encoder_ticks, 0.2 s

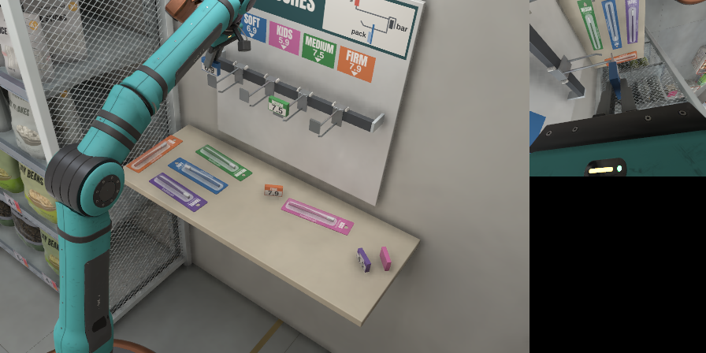R joints -22 7 65 23 106 -80, 619 311 428, -12 36 -93, -95 -32 0, 11. Camera -11 -777 1111, 46 60 -65, 82 -58 4
1802,2130,2782,2310,3251,1138,11

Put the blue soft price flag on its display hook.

1801,2126,2795,2305,3237,1138,9
